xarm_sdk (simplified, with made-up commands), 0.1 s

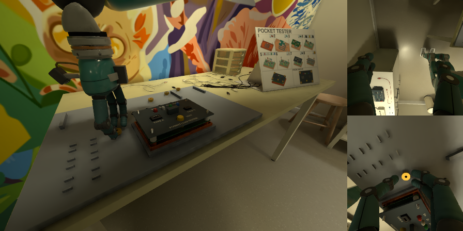R 443 -52 38, 0 0 -100, 91 -42 0, 26, tips 0 -22 146, 12 21 146, -12 21 147. L 338 506 386, 0 0 -100, 0 -100 0, 126, tips 0 75 145, 12 -74 147, -12 -74 147. Base. Head -31 31. Camera 175 -47 207, 73 -44 -51, -52 -86 0
right.set_servo_cartesian([442.8, -52.1, 37.8, 179.9, -0.2, 65.2])
right.set_gripper_position(176)
right.move_thumb(0.0, -22.3, 145.8)
right.move_index(11.5, 20.9, 146.5)
right.move_middle(-11.5, 20.9, 146.8)
left.set_servo_cartesian([337.7, 506.0, 386.2, -180.0, 0.0, 0.0])
left.set_gripper_position(850)
left.move_thumb(0.0, 75.1, 145.4)
left.move_index(11.5, -74.1, 146.5)
left.move_middle(-11.5, -74.1, 146.5)
base.move(0.0, 0.0, 0.0)
head.move(-31.2, 31.0)

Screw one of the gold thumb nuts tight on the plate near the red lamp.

right.set_servo_cartesian([443.2, -51.5, 32.5, 179.9, -0.3, 65.2])
right.set_gripper_position(177)
right.move_thumb(0.0, -22.4, 145.8)
right.move_index(11.5, 21.0, 146.4)
right.move_middle(-11.5, 21.5, 146.7)
left.set_servo_cartesian([337.7, 506.2, 386.3, -180.0, 0.0, 0.0])
base.move(0.0, -0.1, 0.0)
head.move(-31.0, 30.9)
